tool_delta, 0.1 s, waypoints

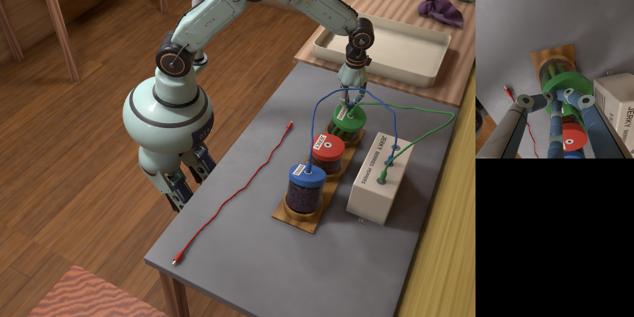R 364 955 1196, 1 100 -1, 34 -2 -94, 0, tips 0 -2 144, 5 6 146, -5 7 146. Base. Camera 1106, 0 71 70, 100 0 0

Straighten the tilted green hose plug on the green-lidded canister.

R500496507501500500535t500519486i473481475m527481475 B500500500
